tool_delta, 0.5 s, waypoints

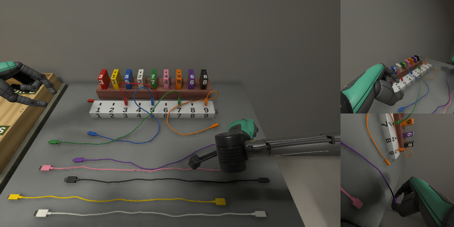R 235 440 251, 68 74 0, -1 1 100, 5, tips 15 33 124, 15 62 125, 7 45 63, -10 43 56, -22 42 51. L -309 281 296, 58 81 3, -31 26 -91, 12, tips 15 -28 124, 15 -66 125, 6 -44 75, -10 -40 66, -21 -39 60. Base. Head 0 44. Camera 520, 0 76 65, 100 0 0

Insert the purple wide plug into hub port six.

R558558409500544500495t501514495i502487496m500500500r500500500l500500500 L500500500500500500501t500500500i500500500m500500499r500500499l500500500 B500500500
